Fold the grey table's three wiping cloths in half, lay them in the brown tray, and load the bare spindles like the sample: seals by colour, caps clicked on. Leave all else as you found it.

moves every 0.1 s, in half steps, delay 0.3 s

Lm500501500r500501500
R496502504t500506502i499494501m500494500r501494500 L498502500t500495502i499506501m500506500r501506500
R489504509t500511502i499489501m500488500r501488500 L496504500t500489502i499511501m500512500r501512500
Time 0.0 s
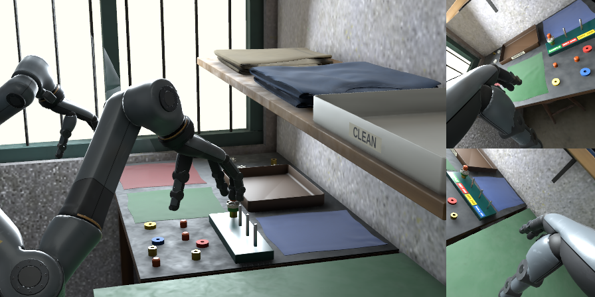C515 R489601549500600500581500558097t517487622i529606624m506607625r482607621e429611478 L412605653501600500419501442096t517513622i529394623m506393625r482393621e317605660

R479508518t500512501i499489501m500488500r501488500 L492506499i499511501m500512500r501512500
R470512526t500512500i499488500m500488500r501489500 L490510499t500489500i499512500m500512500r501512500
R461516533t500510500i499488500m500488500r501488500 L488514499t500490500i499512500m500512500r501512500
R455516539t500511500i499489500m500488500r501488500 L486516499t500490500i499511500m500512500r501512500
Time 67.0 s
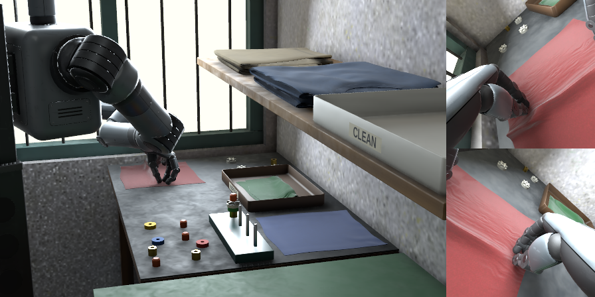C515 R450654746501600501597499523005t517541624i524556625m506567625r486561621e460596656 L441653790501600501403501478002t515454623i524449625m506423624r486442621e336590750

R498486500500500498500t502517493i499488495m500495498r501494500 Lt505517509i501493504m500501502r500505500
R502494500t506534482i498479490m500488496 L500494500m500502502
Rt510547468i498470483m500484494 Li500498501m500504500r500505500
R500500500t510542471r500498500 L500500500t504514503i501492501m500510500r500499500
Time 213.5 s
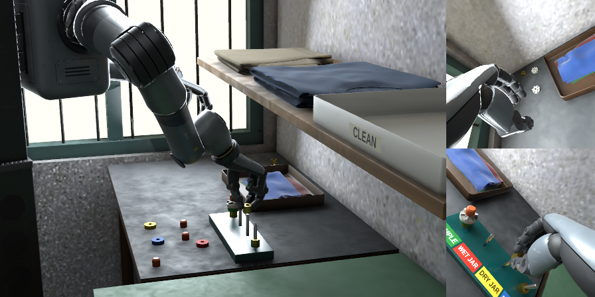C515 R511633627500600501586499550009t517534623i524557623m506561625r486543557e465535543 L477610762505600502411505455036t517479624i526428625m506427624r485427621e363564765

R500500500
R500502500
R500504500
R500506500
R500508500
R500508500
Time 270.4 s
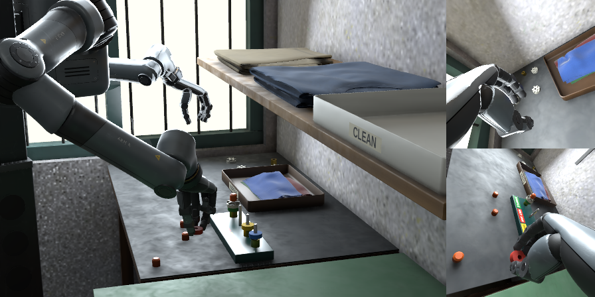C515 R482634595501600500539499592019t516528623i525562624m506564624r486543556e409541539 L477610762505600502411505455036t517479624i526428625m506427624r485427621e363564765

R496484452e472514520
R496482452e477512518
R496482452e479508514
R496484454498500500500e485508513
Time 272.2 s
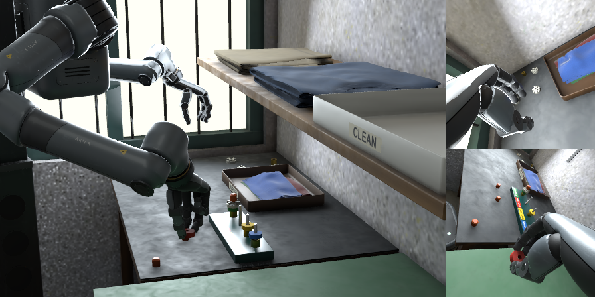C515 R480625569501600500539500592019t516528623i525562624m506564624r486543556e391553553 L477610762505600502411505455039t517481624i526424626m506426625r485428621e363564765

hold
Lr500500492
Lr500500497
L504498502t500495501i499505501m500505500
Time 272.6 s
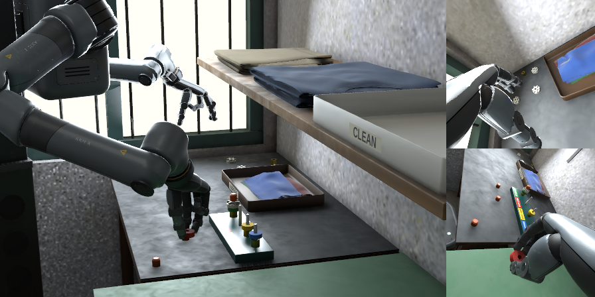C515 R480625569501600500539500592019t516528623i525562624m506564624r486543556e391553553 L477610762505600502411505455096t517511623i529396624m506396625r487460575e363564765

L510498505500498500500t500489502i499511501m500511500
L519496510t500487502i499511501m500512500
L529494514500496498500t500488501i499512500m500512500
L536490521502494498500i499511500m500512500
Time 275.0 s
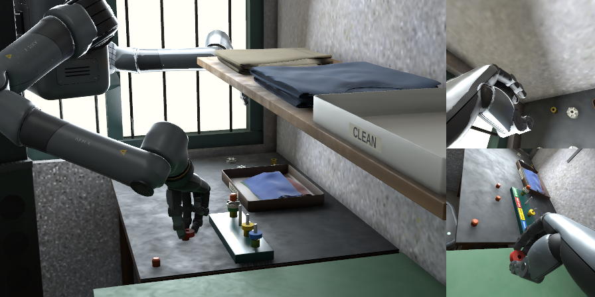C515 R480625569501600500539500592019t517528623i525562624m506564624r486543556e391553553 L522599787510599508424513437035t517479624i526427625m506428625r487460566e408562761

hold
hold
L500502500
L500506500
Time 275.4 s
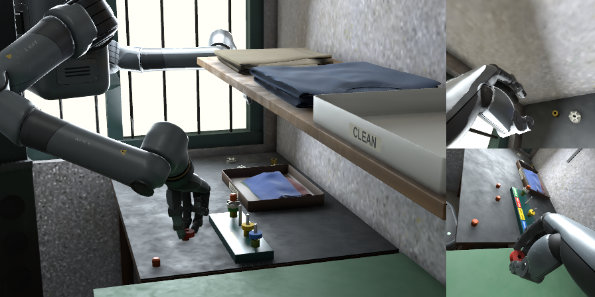C515 R480625569501600500539500592019t517528623i525562624m506564624r486543556e391553553 L523598787511599509424514436035t517479624i526427625m506428625r487460566e409562761

Re498506498 L500510500e498508502
R500498500 L500514500e498512504
Re496512498 L500520500e498520502
Re496514498 L500522500e500524500
Re496520498 L500528500e500530500
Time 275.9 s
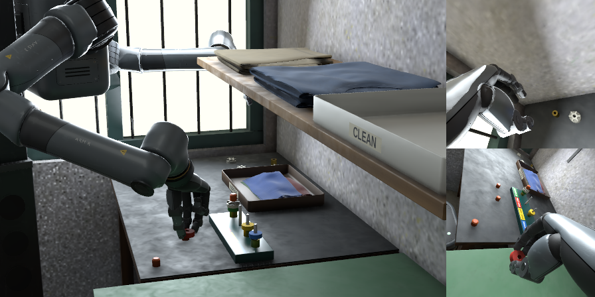C515 R480625568501600500539500592019t517528623i525562624m506564624r486543556e391554552 L523600787511599509424514436035t517479624i526427625m506428625r487460566e409564761

Re494528502 L500532500e500534500
Re494536506 L500536500e498536500
Rt501519495e494540506 L500538500e498538500
Re496542504 L500540500e500542500
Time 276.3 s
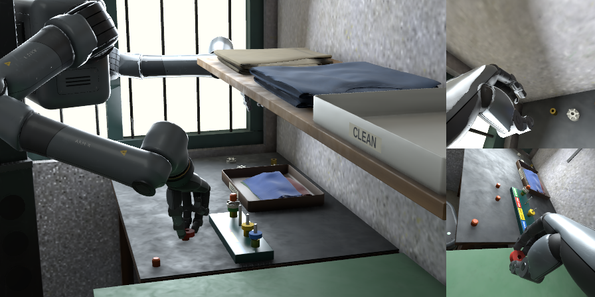C515 R480624568501600500539500592019t517528623i525562624m506564624r486543556e390558552 L523606787511599509424514436035t517479624i526427625m506428625r487460566e409570761

Re496544504 L500542500e500544500
Re498542502 L500542500e498544500
Re498542500 L500544500e498544500
R500500502e500542500 L500544500e498544500
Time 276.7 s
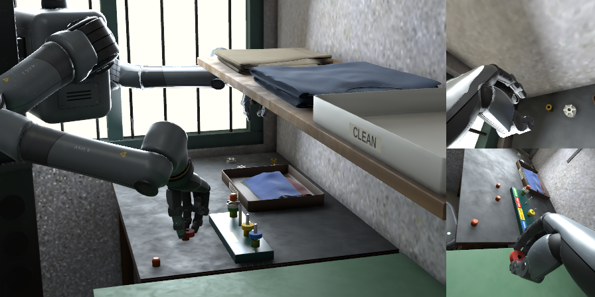C515 R480624568501600500539500592019t517528623i525562624m506564624r486543556e389565553 L523613787511599509424514436035t517479624i526427625m506428625r487460566e409576761

Re500540500 L500542500e500542500
Re502538498 L500540500e500540500
Re502536496 L500538500e498540500
Re502534496 L500536500e498538500
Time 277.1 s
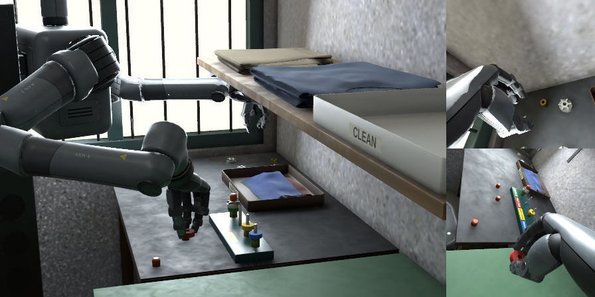C515 R480624568501600500539500592019t517528623i525562624m506564624r486543556e388576553 L523624787511599509424514436035t517479624i526427625m506428625r487460566e409588761

Re502530496 L500532500e498534500
R500502500e502526496 L500530500e498530500
Re502522496 L500526500e498526500
Re502518498 L500520500e498520500
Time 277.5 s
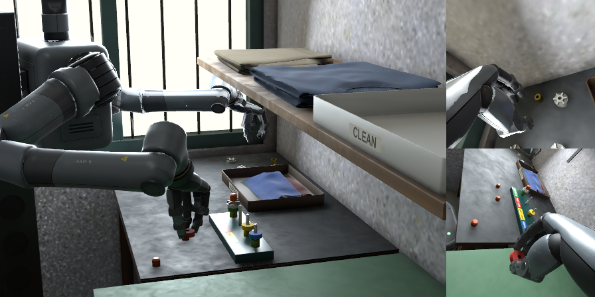C515 R480624568501600500539500592019t517528623i525562624m506564624r486543556e388582553 L523631787511599509424514436035t517479624i526427625m506428625r487460566e409595761

Re502514498 L500516500e498516500
R500502502 L500510500e498512500
L498506500
R500500500
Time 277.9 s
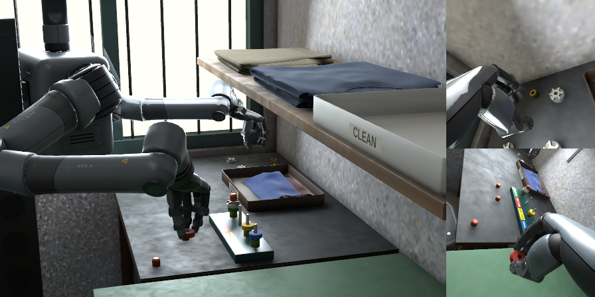C515 R480625568501600500539500592019t517528623i525562624m506564624r486543556e389587552 L523637787511599509424514436035t517479624i526427625m506428625r487460566e409600761

L500502500
hold
hold
hold
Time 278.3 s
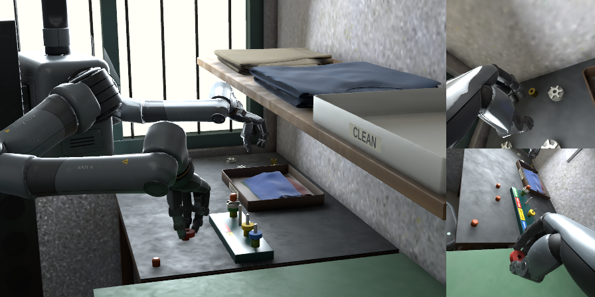C515 R480625569501600500539500592019t517528623i525562624m506564624r486543556e389588552 L523638787511599509424514436035t517479624i526427625m506428625r487460566e409602761

L504502502
L508502505
L512504505498498502500
L515506507498498504500
L519510510498498504500
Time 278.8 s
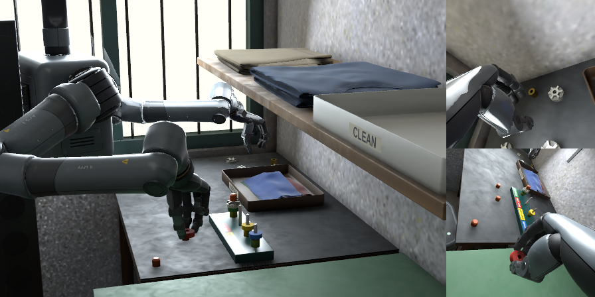C515 R480625569501600500539500592019t517528623i525562624m506564624r486543556e389588552 L524639788511599509424514436035t517479624i526427625m506428625r487460566e410602761

L523510512498498502500
L525510514498498504500
L525508512498498504500
L523510512498496504500
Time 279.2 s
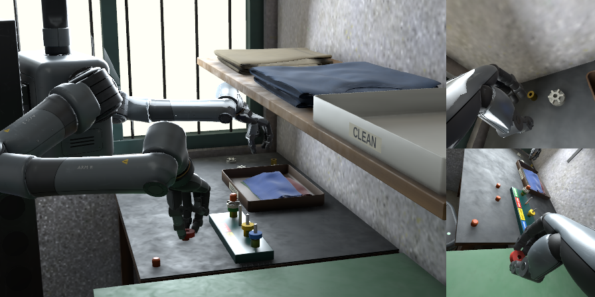C515 R480625568501600500539500592019t517528623i525562624m506564624r486543556e389588552 L528641790508599507425510435035t517479624i526427625m506428625r487460566e415600759

L523510512498496502500
L523510510498498502500
L521510510498498504500
L515514507498498502500
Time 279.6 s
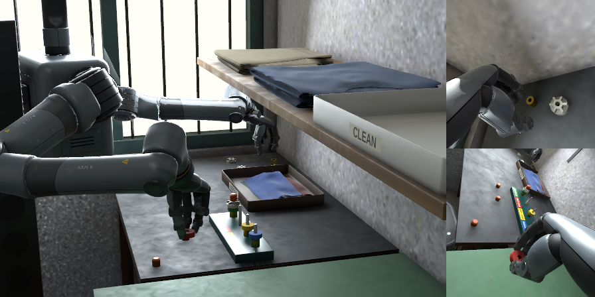C515 R480625569501600500539500592019t517528623i525562624m506564624r486543556e389588552 L533642792505600505426507433035t517479624i526427625m506428625r487460566e422597755

L510520507
L506526504
L504526502
L502524500
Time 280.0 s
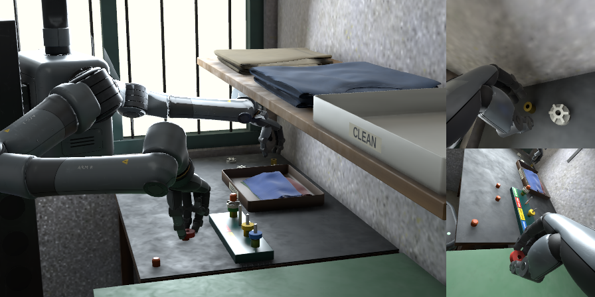C515 R480625568501600500539500592019t517528623i525562624m506564624r486543556e389588552 L537646794503600503427505432035t517479624i526427625m506428625r487460566e430594750

L502520500
L502516500
L502510500
hold
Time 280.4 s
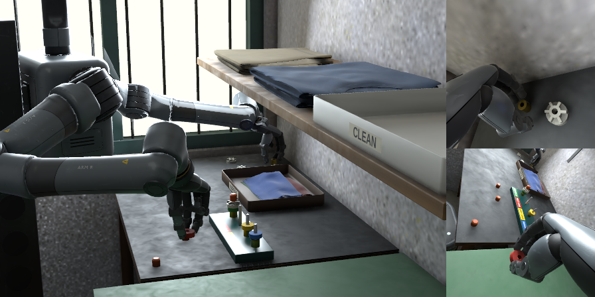C515 R480625569501600500539500592019t517528623i525562624m506564624r486543556e389588552 L537651794503600503427505432035t517479624i526427625m506428625r487460566e432594747

L500502500
hold
hold
L500502500
L500504500498498502500
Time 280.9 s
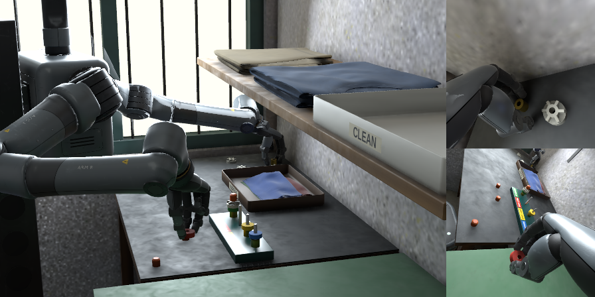C515 R480625568501600500539500592019t517528623i525562624m506564624r486543556e389588552 L538653794503600503427505432035t517479624i526427625m506428625r487460566e433594745

hold
L500502500500500500500
hold
hold
Lt500498500i500503500m500503500
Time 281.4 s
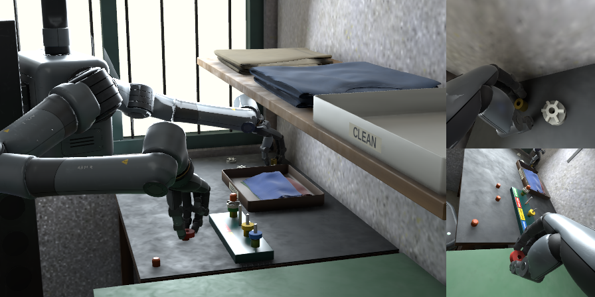C515 R480625568501600500539500592019t517528623i525562624m506564624r486543556e389588552 L538653794503600503427504432035t517479623i526427625m506428625r487460566e434594745

Lt500496500i499506500m500505500
Lm500505500
Lt500495500i499506500m500505500
Lt500495500i499506500m500505500
Lt500495500i499506500m500505500
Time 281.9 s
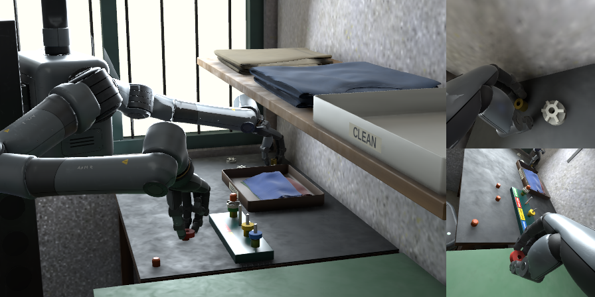C515 R480625568501600500539500592019t517528623i525562624m506564624r486543556e389588552 L538653794503600503427504432032t516478623i526430625m506430625r487460566e434594745

Lt500494500i499506500m500506500
Lt500494500i499506500m500506500
Lt501493500i499507500m500506500
L500504502t501492499i499507499m500506499
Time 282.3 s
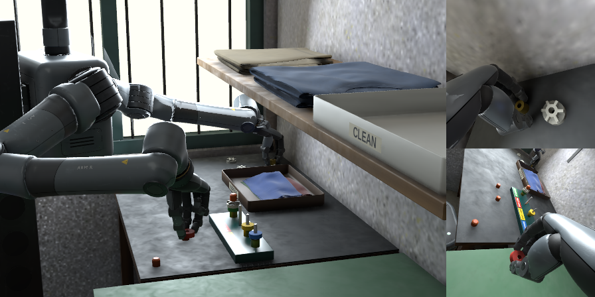C515 R480625568501600500539500592019t517528623i525562624m506564624r486543556e389588552 L538653794503600503427504432022t516475624i525438625m506436625r487460566e434594745

Lt501492499i499507499m500506499
Lt501491498i500504499m500502499
Lt502483495i499507497m500505497r500500498
Lt503476492i499510495m500508495r500500497
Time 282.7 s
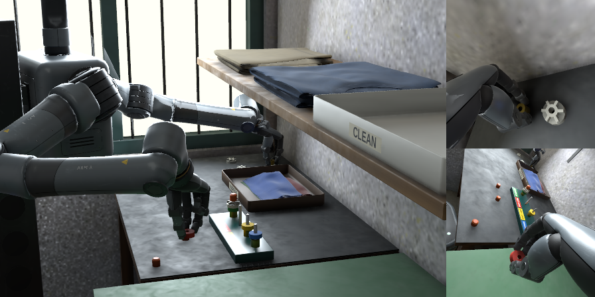C515 R480625568501600500539500592019t517528623i525562624m506564624r486543556e389588552 L538653794503600503427504432013t516473625i524444625m506442625r487460566e434594745

Lt503475492i499511495m500509495
Li499512495m500510495r500500497
Lr500500497
hold
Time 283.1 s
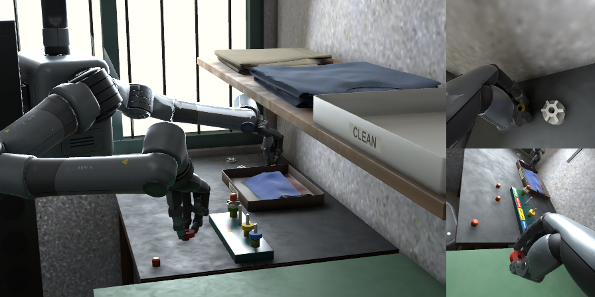C515 R480625568501600500539500592019t517528623i525562624m506564624r486543556e389588552 L538653794503600502427504432010t517471624i524445625m506443624r487460565e434594745

Lt502476492r500500497
hold
hold
Lm500510496r500499498
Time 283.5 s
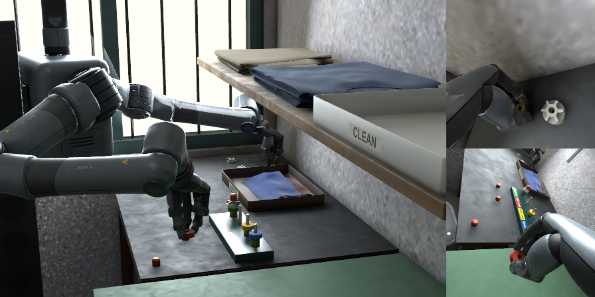C515 R480625568501600500539500592019t517528623i525562624m506564624r486543556e389588552 L538653794503600502427504432010t516470624i524445625m506443624r487460561e434594745

hold
hold
L500494502m500510495r500499499
L498482500
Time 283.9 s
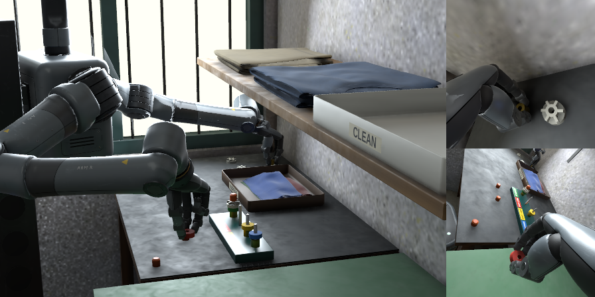C515 R480625568501600500539500592019t517528623i525562624m506564624r486543556e389588552 L538653794503600502427504432010t516470624i524445625m506443625r487459558e434594745

L494466498
L490456493
R498500500 L487454485500502500500
L484458475500504500500
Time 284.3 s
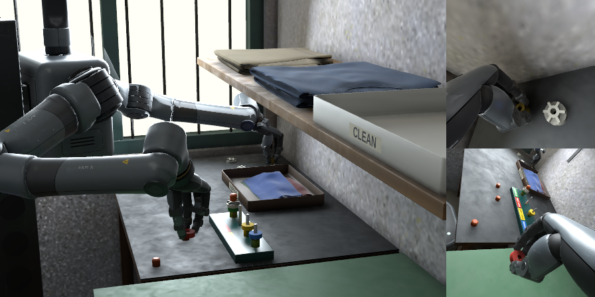C515 R480625569501600500539500592019t517528623i525562624m506564624r486543556e389588552 L537649794503600503427504432010t516470624i524445625m506443625r487458557e432594748

L477472464500506500500e455512533
L470484454500510500500
L466492447500512500500
L464494445500512500500
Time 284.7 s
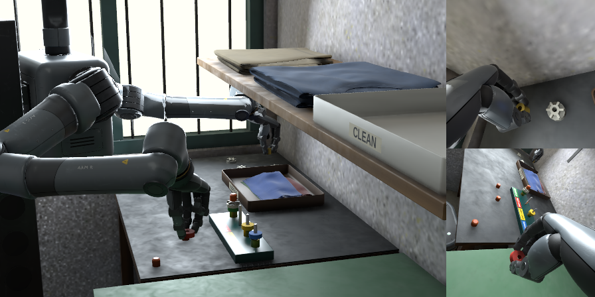C515 R480625569501600500539500592019t517528623i525562624m506564624r486543556e389588552 L534641789503600503425505434010t516470624i524445625m506443625r487458557e424596754

L464496445500512502500
L466496443498512502500
L466496443498512500500
L464496443498512500500
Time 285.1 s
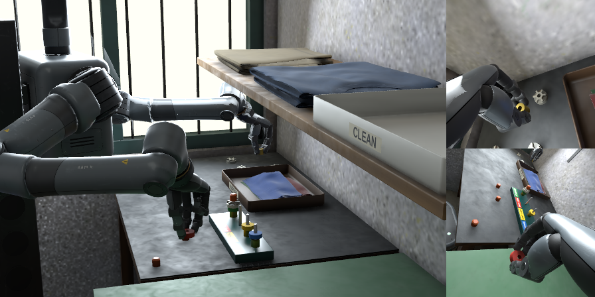C515 R480625569501600500539500592019t517528623i525562624m506564624r486543556e389588552 L527639778504600504421505440010t516470624i524445625m506443625r487458557e416600758

L464494445500512502500
L466494445500512502500e471506510
L466496445500512502500
L464496443498512500500
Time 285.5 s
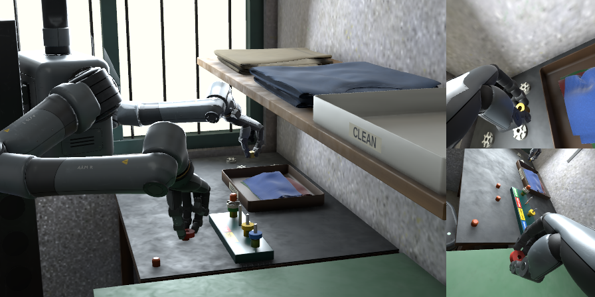C515 R480625569501600500539500592019t517528623i525562624m506564624r486543556e389588552 L518638765504600503415505448010t516470624i524445625m506443625r487458557e406605760

L466494443498510500500
Rt501520494i500492498 L466494445500510502500
L468494445500512502500
L470496442500512500500
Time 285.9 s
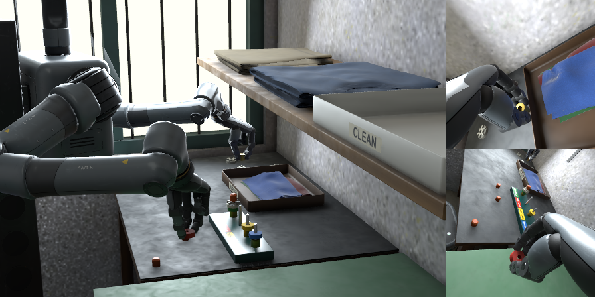C515 R480625569501600500539500592019t517528623i525562624m506564624r486543556e389588552 L511637753505600502411505455010t516470624i524445625m506443625r487458557e399607761

L475496440500514500500
L479494438498514502500
L483492438498514502500
L483494436500514500500e502502496
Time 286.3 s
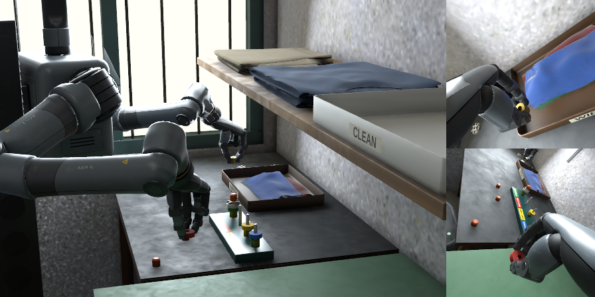C515 R480625569501600500539500592019t516528623i525562625m506564624r486543556e389588552 L504636740505600503407505463010t516470624i524445625m506443625r487458557e396610761

L483494436500514500500e504502496
L483492436500512500500e506506494
L483494436500512500500t504477492r500499499
L483494438500514500500
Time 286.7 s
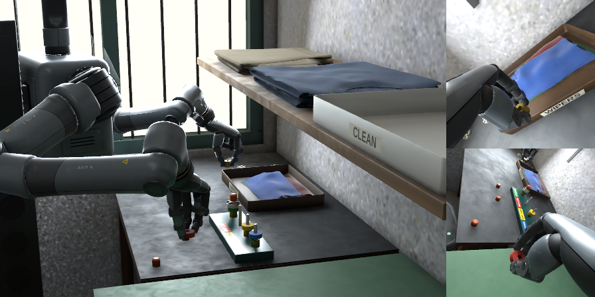C515 R480625569501600500539500592019t516528623i525562625m506564624r486543556e389588552 L500634727505600502404505473010t516470624i524445625m506443625r487458557e396611760

L483494436498514502500
L483494436498514502500
L483494436500514500500
L483492438500514500500
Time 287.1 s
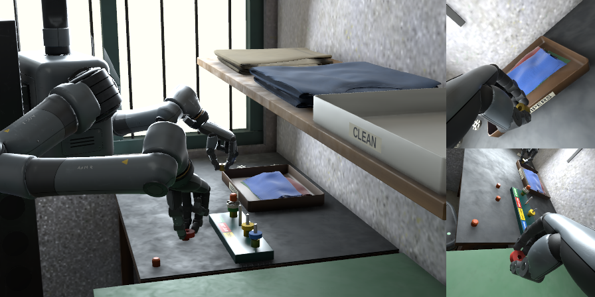C515 R480625569501600500539500592019t516528623i525562625m506564624r486543556e389588552 L497633713504600501402505483009t517470624i524445625m506443625r486457556e398612758

L483492436500514500500
L481494436500514500500
L483494436498512500500
L485494439498512500500
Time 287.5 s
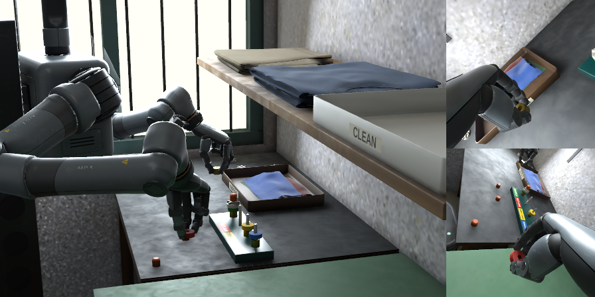C515 R480625569501600500539500592019t516528623i525562625m506564624r486543556e389588552 L493632701504600501400504492009t517470624i524445625m506443625r486457556e401614756

L489494437500514500500
L497496438500514500500e536498481
L509498440500514502500
L519498441500514502500
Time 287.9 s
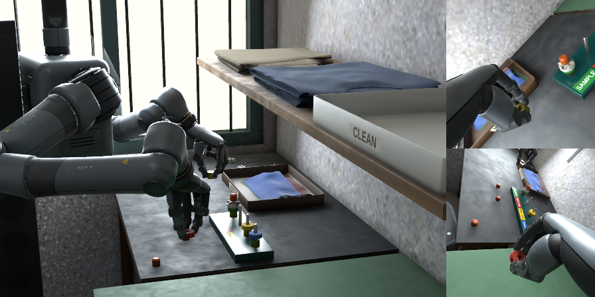C515 R480625569501600500539500592019t516528623i525562625m506564624r486543556e389588552 L490631685505600500400505503009t517470624i524445625m506443625r486457556e407616750

Rt503520493i500491497 L525500440500514500500
L527500440498512500500
L529500440498512500500
L527500442500512500500
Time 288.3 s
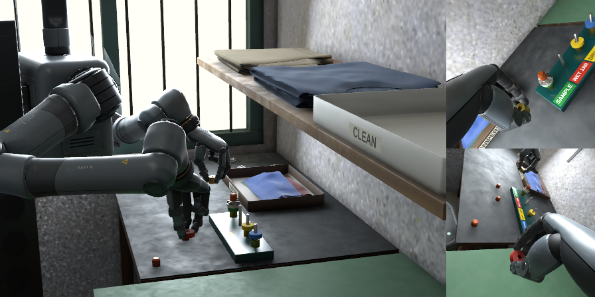C515 R480625569501600500539500592019t516528623i525562625m506564624r486543556e389588552 L493631672504600500401504513009t517470624i524445625m506443625r486457556e416615744

L527500442500514498500
L527500442498514498500
Rt501519494 L524498446498512500500
L522498454500510500500
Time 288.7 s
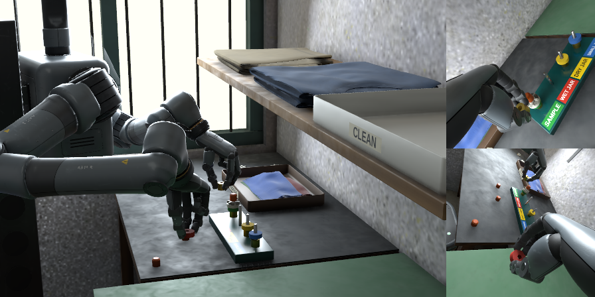C515 R480625569501600500539500592019t517528623i525562625m506564624r486543556e389588552 L498631661503600500402503521009t517470624i524445625m506443625r486457556e423614738

L515500465500506500500
L510500477500504498500e513490489
L505500488
L502500498498502500500
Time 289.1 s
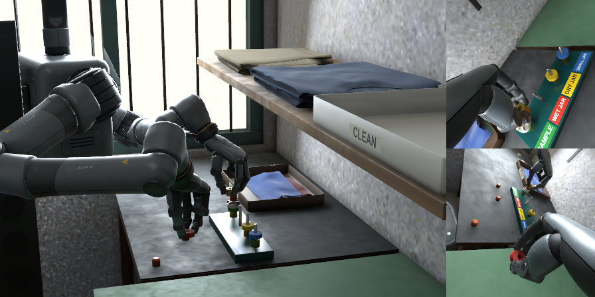C515 R480625568501600500539500592019t517528623i525562625m506564624r486543556e389588552 L503631649503600499405503530009t517470624i524445625m506443625r486457556e431611729

hold
hold
L500498498
L502498494t502477493
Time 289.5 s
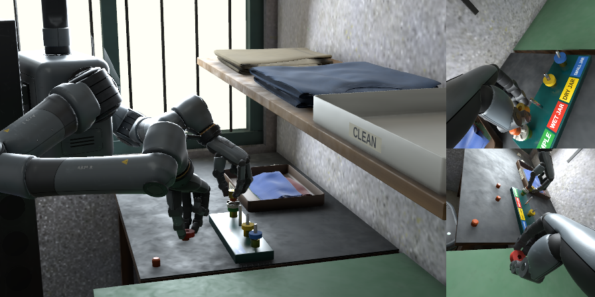C515 R480625569501600500539500592019t517528623i525562625m506564624r486543556e389588552 L504631647504600499405504531009t517470624i524445625m506443625r486457556e432610729

L507500492
L509502491
L511502487
L511500485
